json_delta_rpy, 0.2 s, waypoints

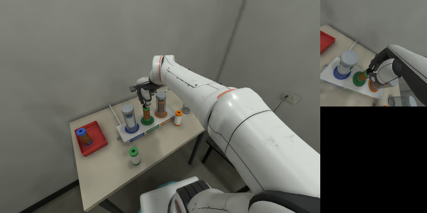R 526 68 186, 6 2 -100, 97 22 7, 14, tips 21 49 177, 34 84 178, 9 84 178, -14 57 94, -30 56 85. Camera 21 133 609, 72 -21 -67, -28 -96 0

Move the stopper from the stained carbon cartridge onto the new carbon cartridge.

{"arm": {"position": {"x": 0.1, "y": -0.5, "z": -5.4}, "rotation": {"roll": 0.0, "pitch": -0.1, "yaw": 0.0}, "thumb": {"thumb_x": 0.0, "thumb_y": -0.2, "thumb_z": 0.0}, "index": {"index_x": 0.1, "index_y": -0.1, "index_z": 0.1}, "middle": {"middle_x": 0.0, "middle_y": 0.2, "middle_z": 0.1}, "ring": {"ring_x": -0.1, "ring_y": -0.1, "ring_z": 0.3}, "little": {"little_x": 0.9, "little_y": 0.1, "little_z": -0.6}}}
